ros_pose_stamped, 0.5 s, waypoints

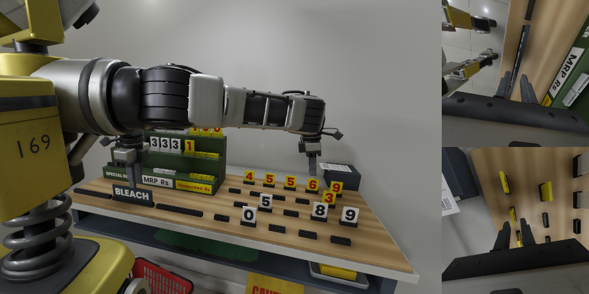R 464 -610 103, -3 -16 -99, -98 18 1, 22. L 300 -10 93, 0 0 -100, 98 -18 0, 22. Base. Camera -298 -344 399, 96 10 -28, 11 -99 2
right_pose: {position: {x: 0.4642, y: -0.6097, z: 0.1027}, orientation: {x: 0.640, y: -0.764, z: 0.050, w: 0.064}}
right_gripper: {position: 0.0217}
left_pose: {position: {x: 0.2997, y: -0.0103, z: 0.0930}, orientation: {x: -0.767, y: -0.642, z: 0.001, w: 0.000}}
left_gripper: {position: 0.0218}
base: {forward: 0.0000, left: 0.0000, turn_left: 0.000}

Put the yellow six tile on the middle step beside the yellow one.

right_pose: {position: {x: 0.4688, y: -0.6162, z: 0.0926}, orientation: {x: 0.640, y: -0.763, z: 0.055, w: 0.067}}
left_pose: {position: {x: 0.2993, y: -0.0100, z: 0.0929}, orientation: {x: -0.767, y: -0.642, z: 0.001, w: 0.000}}
